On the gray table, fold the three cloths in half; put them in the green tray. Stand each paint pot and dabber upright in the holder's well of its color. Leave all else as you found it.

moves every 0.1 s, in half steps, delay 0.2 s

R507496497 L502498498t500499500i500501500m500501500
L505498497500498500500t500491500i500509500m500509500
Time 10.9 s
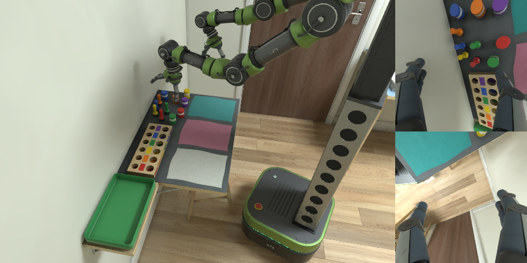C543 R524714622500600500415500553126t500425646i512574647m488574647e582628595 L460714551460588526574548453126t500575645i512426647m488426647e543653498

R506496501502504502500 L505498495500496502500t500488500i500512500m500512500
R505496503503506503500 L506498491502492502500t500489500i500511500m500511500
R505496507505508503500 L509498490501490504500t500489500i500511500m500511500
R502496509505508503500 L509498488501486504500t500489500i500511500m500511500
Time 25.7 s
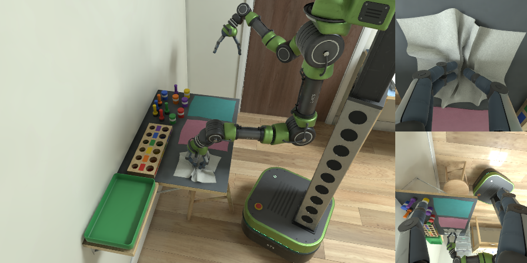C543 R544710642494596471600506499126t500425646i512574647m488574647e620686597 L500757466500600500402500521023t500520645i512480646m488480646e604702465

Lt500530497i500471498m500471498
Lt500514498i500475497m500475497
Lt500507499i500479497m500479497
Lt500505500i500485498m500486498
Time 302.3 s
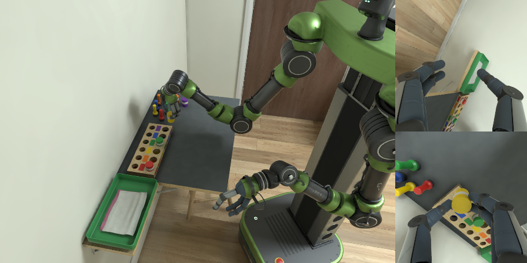C543 R467732523500600500571500429027t500477645i512521646m488520646e551722503 L523721387433571477433429477060t500539645i512462646m488462647e649732391

R477498413498488502500
R478498417500488500500
R479498423500488500500
R478498427500488500500
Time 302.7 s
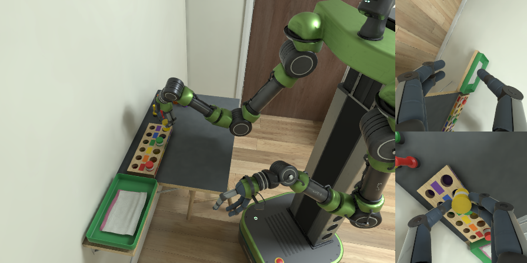C543 R462731508500600501576500435027t500477645i512521646m488520646e549721498 L523721386433571477433429477060t500539645i512462646m488462647e649732391

R478502433498490500500
R477504437498490500500
R476506443t500510497m500492499
R477508448500494502500
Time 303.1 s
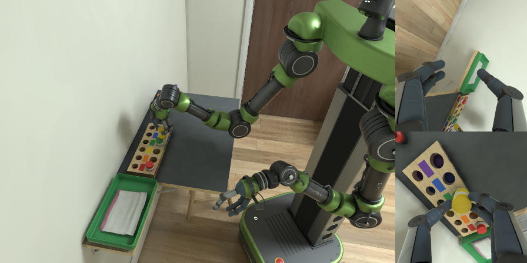C543 R458732495500600500580500440027t500477645i512521646m488520646e545719492 L523721386433571477433429477060t500539645i512462646m488462647e649732391

R480512452500494502500
R482516461500494502500
R488524473500494500500
R493530484
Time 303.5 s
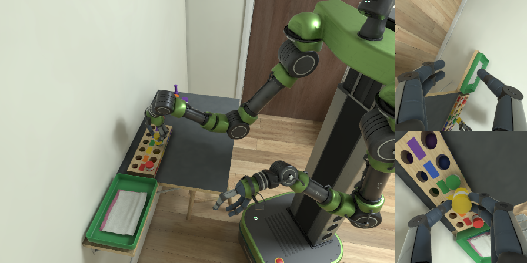C543 R453734486500600500582500443027t500477645i512521646m488521647e544717489 L523721386433571477433429477060t500539645i512462646m488462647e649732391

R499532494
R502530498
R502524500
R502520500500500502500
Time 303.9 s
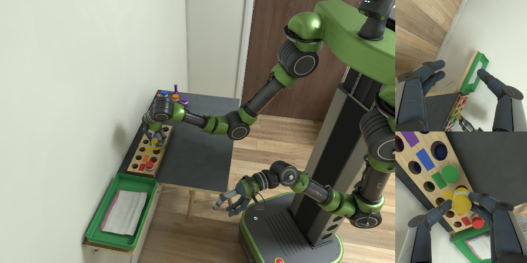C543 R452738484500600500584500445027t500477645i512521646m488521647e544717489 L523721386433571477433429477060t500539645i512462646m488462647e649732391

hold
R502506500
hold
hold
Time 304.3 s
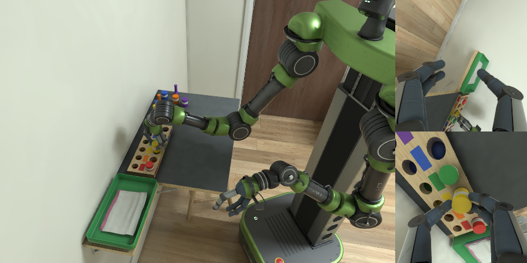C543 R452742484500600500584500445027t500477645i512521646m488521647e546718489 L523721386433571477433429477060t500539645i512462646m488462647e649732391

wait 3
R500500498
hold
R500500498
R502502498
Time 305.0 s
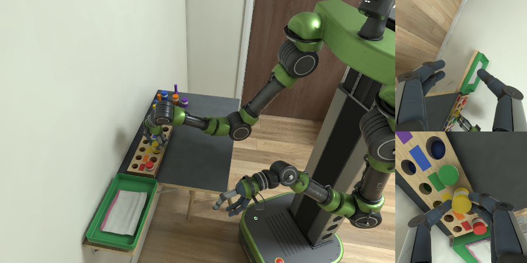C543 R452742484500600500584500445027t500477645i512521646m488521647e546719489 L523721386433571477433429477060t500539645i512462646m488462647e649732391

R502502498m500491497
R502504498
R502504500
R502506500
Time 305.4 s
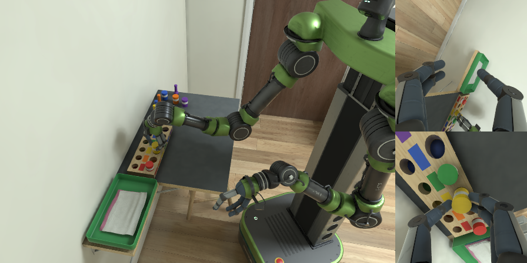C543 R452743483500600500584500445027t500477645i512521646m488520647e546719489 L523721386433571477433429477060t500539645i512462646m488462647e649732391

R502508500
R502508500
R502510500
R502510500
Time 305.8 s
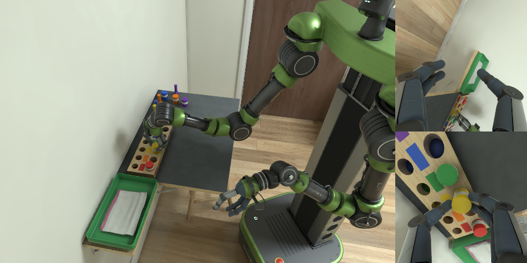C543 R452744483500600500584500445027t500477645i512521646m488520647e546719489 L523721386433571477433429477060t500539645i512462646m488462647e649732391

R502510500
R502510500
R502510500
R502508500
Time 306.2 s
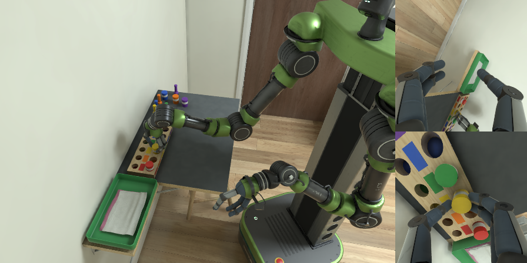C543 R452746483500600500584500445027t500477645i512521646m488520647e547719489 L523721386433571477433429477060t500539645i512462646m488462647e649732391

R502506500
hold
R502502500
hold
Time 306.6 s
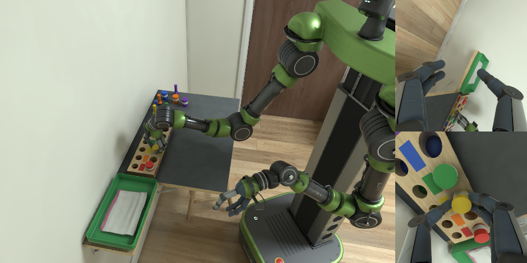C543 R452748483500600500584500445027t500477645i512521646m488520647e547720489 L523721386433571477433429477060t500539645i512462646m488462647e649732391

hold
hold
Rt500507498i500494498m500494498
Rt500502499i500498499m500498499
Rt500499500i500501500m500501500
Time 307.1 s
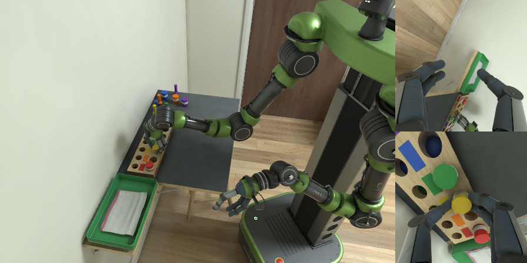C543 R452748484500600500584500445027t500477645i512522646m488520647e547720489 L523721386433571477433429477060t500539645i512462646m488462647e649732391

Rt500498500i500502500m500502500
Rt500497500i500503500m500503500
Rt500496500i500504500m500504500
Rt500490500i500509500m500512500
Rt500493500m500510499
hold
Ri500503500
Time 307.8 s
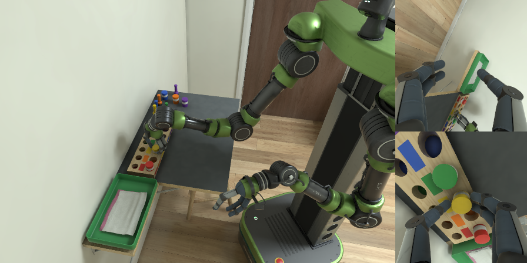C543 R452748483500600500584500445042t500469645i512528646m488528647e547720489 L523721386433571477433429477060t500539645i512462646m488462647e649732391

Rm500501500
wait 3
R502496500
R502492500
R502488500
R500482500
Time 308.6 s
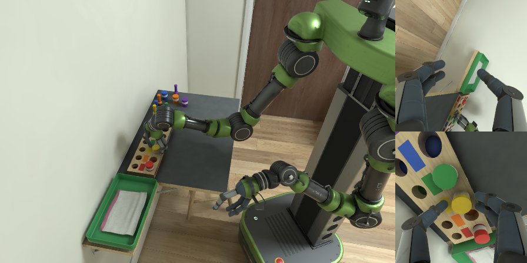C543 R452748484500600500584500445049t500467645i512532646m488533646e547720489 L523721386433571477433429477060t500539645i512462646m488462647e649732391

R500476498
R502468498
R502466498
R502474500
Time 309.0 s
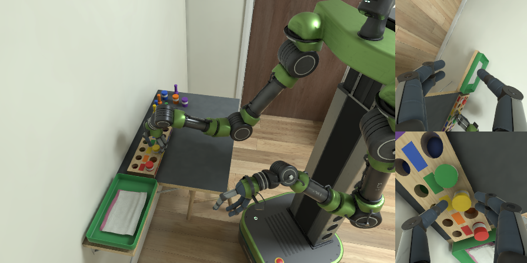C543 R452745483500600500584500445049t500467645i512532646m488533646e546719489 L523721386433571477433429477060t500539645i512462646m488462647e649732391

hold
hold
hold
hold
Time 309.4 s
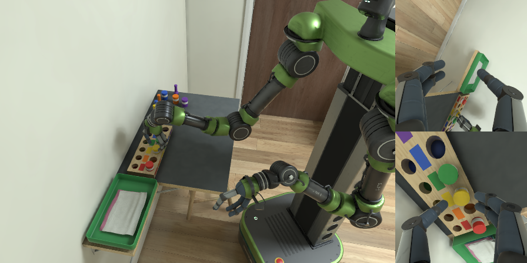C543 R452742483500600500584500445049t500467645i512532646m488533646e546718489 L523721386433571477433429477060t500539645i512462646m488462647e649732391

hold
R504496509500502500500
R508492518500504500500
R511488531500506500500
R515484542500510500500
R519482553500512500500
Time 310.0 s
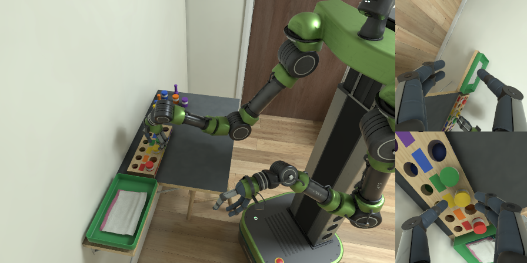C543 R452741485500600500583500444049t500467645i512532646m488533646e546719489 L523721386433571477433429477060t500539645i512462646m488462647e649732391

R522482565500514500500
R527486578500518500500
R531492589500520500500
R533496598500522500500
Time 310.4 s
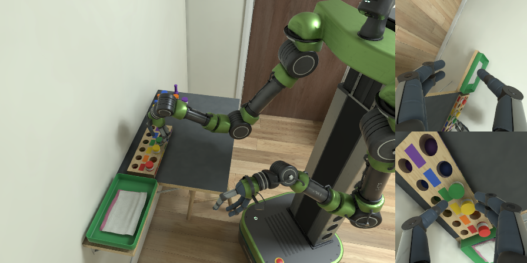C543 R455739494500600500579500439049t500467645i512532646m488533646e547720492 L523721386433571477433429477060t500539645i512462646m488462647e649732391

R534498604500522500500
R533498606500522500500
R535498606500522498500
R536498605502522498500
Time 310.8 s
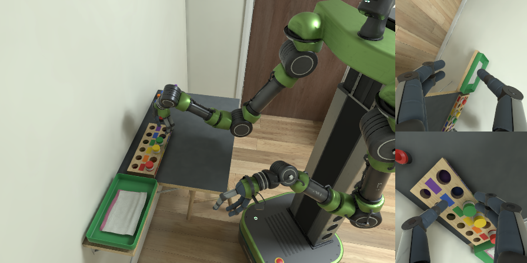C543 R461738512499600500570500428049t500467645i512532646m488533646e550722499 L523721387433571477433429477060t500539645i512462646m488462647e649732391

R536498605502522500500
R536498605502522500500
R535498606500520500500
R536498605500520500500
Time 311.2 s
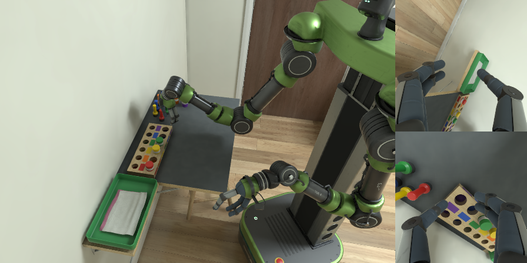C543 R466738529500600500560500420049t500467645i512532646m488533646e553723505 L523721387433571477433429477060t500539645i512462646m488462647e649732391

R536498605500522500500
R536498605502522500500
R536498605502522500500
R535498600502522500500
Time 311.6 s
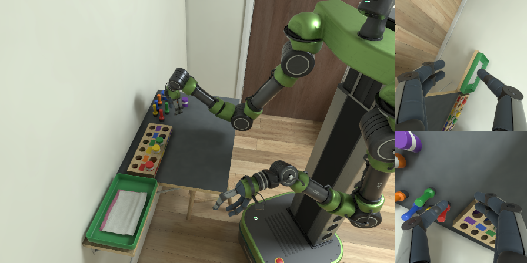C543 R471738544500600499552500414049t500467645i512532646m488533646e554723509 L523721387433571477433429477060t500539645i512462646m488462647e649732391

R534500596500522500500
R531504589500520500500
R529508580500518500500
R525512571502516500500
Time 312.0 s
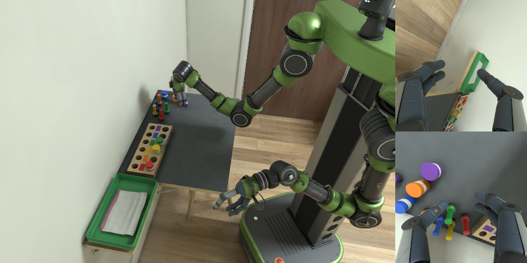C543 R477738561500600500541500409049t500467645i512532646m488533646e555723515 L523721387433571477433429477060t500539645i512462646m488462647e649732391

R521514562502514500500
R519514552502512500500
R516512545502510500500
R515510534500508500500
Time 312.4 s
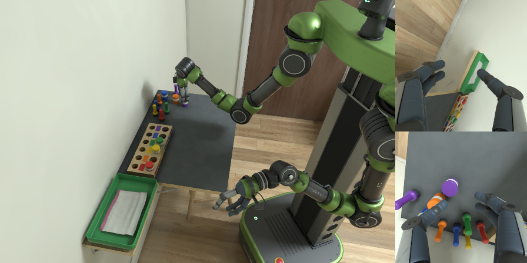C543 R481741574500600500532500405049t500467645i512532646m488533646e555722520 L523721387433571477433429477060t500539645i512462646m488462647e649732391

R512508527500506500500
R509506516
R505502507
hold
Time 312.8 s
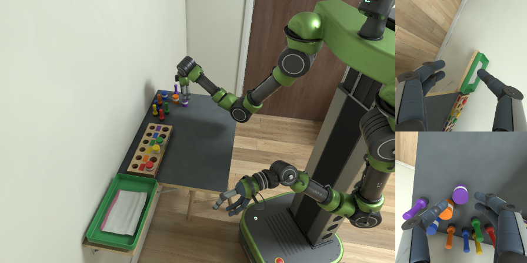C543 R482743579500600500528500404049t500467645i512532646m488533646e556721522 L523721387433571477433429477060t500539645i512462646m488462647e649732391

hold
R502502500
R502506498
R502512498
R502516498
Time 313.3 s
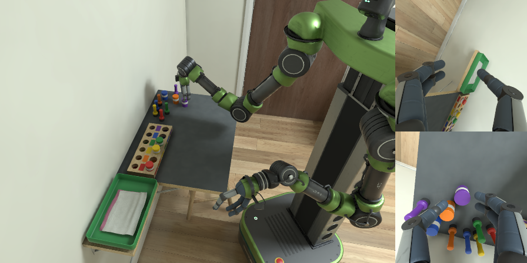C543 R482743579500600500528500404049t500467645i512532646m488533646e556721522 L523721387433571477433429477060t500539645i512462646m488462647e649732391

R502518498
R502520498
R502520498
R502518500
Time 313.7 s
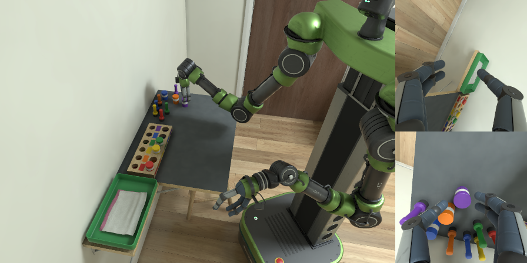C543 R482747579500600500528500404049t500467645i512532646m488533646e557722522 L523721387433571477433429477060t500539645i512462646m488462647e649732391

R502514500
R502510498
R502504498
hold
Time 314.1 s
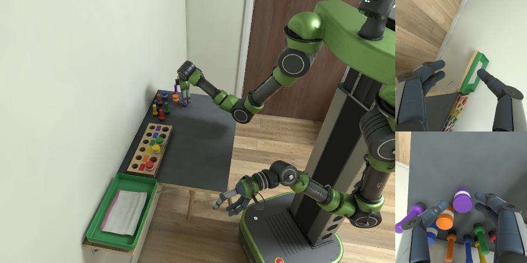C543 R482749579500600500528500404049t500467645i512532646m488533646e558722521 L523721387433571477433429477060t500539645i512462646m488462647e649732391

hold
Rt500504500i500496500m500496500
hold
Rt500504500i500495500m500495500
Rt500504500i500495500m500495500
Rt500504500i500496500m500495500
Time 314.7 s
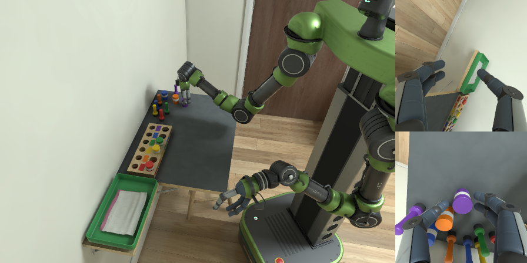C543 R482750579500600500528500404043t500469645i512530646m488530646e558723521 L523721387433571477433429477060t500539645i512462646m488462647e649732391

Rt500504500i500496500m500496500
Rt500504500i500496500m500496500
Rt500504500i500496500m500496500
Rt500504500i500496500m500496500
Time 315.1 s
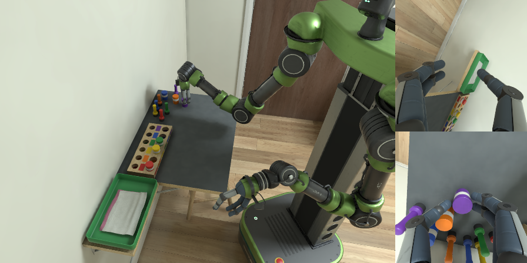C543 R482750579500600500528500404034t500474645i512525646m488525646e558723521 L523721387433571477433429477060t500539645i512462646m488462647e649732391

Rt500504500i500496500m500496500
Rt500501500i500499500m500499500
Rt500505499i500496499m500496499
Rt500509497i500493498m500493498
Rt500510496m500492497
Rt500511497i500491498m500491498
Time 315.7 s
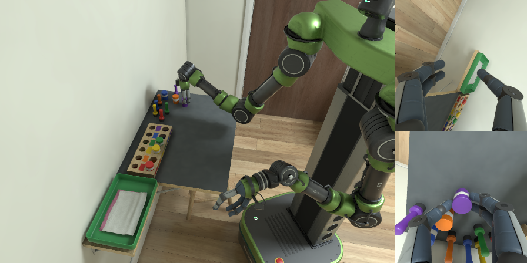C543 R482750579500600500528500404028t500477645i512522646m488522647e558723521 L523721387433571477433429477060t500539645i512462646m488462647e649732391

Rt500510497
Rm500491498
hold
hold
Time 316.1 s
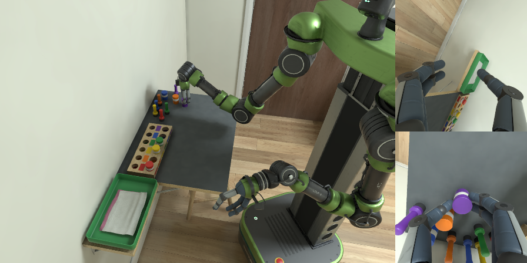C543 R482750579500600500528500404027t500478645i512521647m488522647e558723521 L523721387433571477433429477060t500539645i512462646m488462647e649732391

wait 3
R502488498
R502476498
R501460496
R498448489500498500500
R492442472500496500500
